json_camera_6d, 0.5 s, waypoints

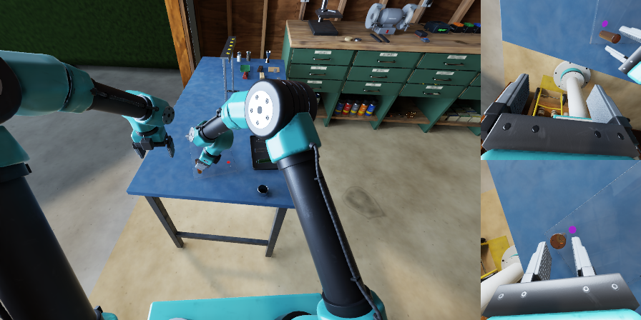R -166 14 882, -49 51 71, 21 -72 66, 36. L -298 -27 729, 0 68 74, 100 -3 3, 94. Camera 740, 0 -68 -74
{"right": {"position": [-0.166, 0.014, 0.882], "rotation": [-0.845, -0.476, -0.243, 0.214, -0.718, 0.662], "gripper": 0.036}, "left": {"position": [-0.298, -0.027, 0.729], "rotation": [-0.044, -0.735, 0.676, 0.999, -0.032, 0.030], "gripper": 0.094}}

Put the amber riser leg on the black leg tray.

{"right": {"position": [-0.171, 0.015, 0.884], "rotation": [-0.844, -0.478, -0.243, 0.216, -0.718, 0.661], "gripper": 0.000}, "left": {"position": [-0.298, -0.027, 0.729], "rotation": [-0.044, -0.735, 0.676, 0.999, -0.033, 0.030], "gripper": 0.094}}
